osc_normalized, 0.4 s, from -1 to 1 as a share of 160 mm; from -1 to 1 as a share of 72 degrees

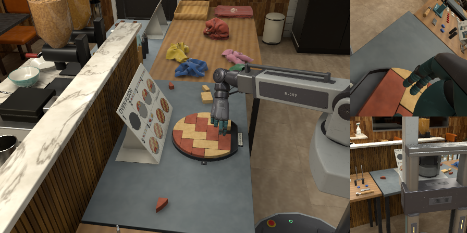R 493 -104 884, 0 0 -100, -23 97 0, 42, tips 15 20 122, 23 79 123, 6 74 122, -8 31 77, -18 32 69. Base. Camera 277 969 1745, 31 -75 -59, -93 -37 -2

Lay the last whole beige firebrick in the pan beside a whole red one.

[-0.001, 0.012, -0.004, 0.000, 0.000, 0.000, 0.27, -0.001, 0.015, 0.002, 0.001, -0.016, -0.003, 0.000, -0.006, 0.004, -0.006, 0.004, 0.011, 0.000, 0.000, 0.000, 0.000, 0.000, 0.000]
